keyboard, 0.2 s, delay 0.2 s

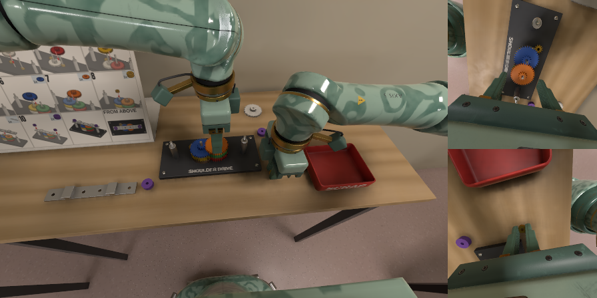R 119 389 208, 0 100 0, 9 0 -100, 14. L -18 314 257, 0 100 0, -10 0 100, 63. Base. Camera 403, 0 82 57, 100 0 0

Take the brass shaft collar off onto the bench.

R> x6
